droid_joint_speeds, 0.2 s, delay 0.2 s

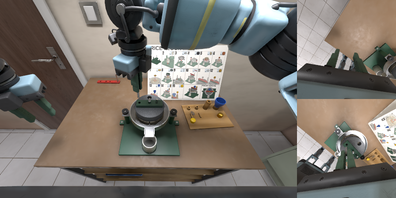R joints 133 6 -88 84 -72 96 20, 458 37 241, 0 -1 -100, 87 -50 0, 7. L joints 152 72 -111 126 -72 96 79, 373 335 202, 0 0 -100, 44 -90 0, 44. Torso joints 428. Base. Head 0 47. Camera 182 0 477, 68 0 -73, 0 -100 0

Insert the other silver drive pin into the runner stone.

[-0.03, 0.01, -0.02, 0.04, -0.03, -0.03, 0.01, 0.96, 0.00, 0.00, 0.00, 0.00, 0.00, 0.00, 0.00, 0.60, 0.000, 0.000, 0.000, 0.00, 0.00, 0.00]
